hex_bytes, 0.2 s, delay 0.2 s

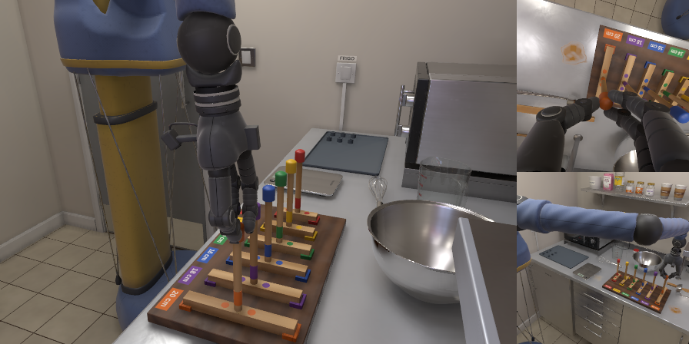R -33 292 505, 11 99 1, 20 -3 98, 8, tips 0 -15 175, 15 18 176, -15 12 176. Base. Camera 498, 0 38 93, 100 0 0

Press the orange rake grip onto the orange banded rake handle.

8038057FA800800800FFF800800800800800800800800800800800800
